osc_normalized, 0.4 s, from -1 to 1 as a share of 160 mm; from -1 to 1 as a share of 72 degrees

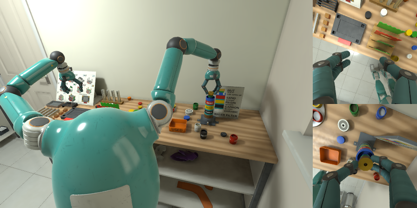R 380 -618 231, 1 -1 -100, -10 -99 1, 29, tips 0 -23 145, 12 22 147, -12 23 147. L 546 244 284, 25 -5 -97, -16 -99 1, 70, tips 0 44 145, 12 -43 146, -12 -43 146. Base. Camera -528 -148 708, 87 -11 -49, -16 -99 -6

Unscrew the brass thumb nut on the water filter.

[0.002, 0.000, 0.002, 0.009, 0.000, -0.397, 0.36, 0.000, -0.038, 0.002, 0.000, 0.054, 0.002, 0.000, 0.041, 0.002, 0.000, 0.000, 0.000, 0.000, 0.000, 0.000, -0.11, 0.000, 0.000, 0.000, 0.000, 0.000, 0.000, 0.000, 0.000, 0.000, 0.000, 0.000, 0.000]
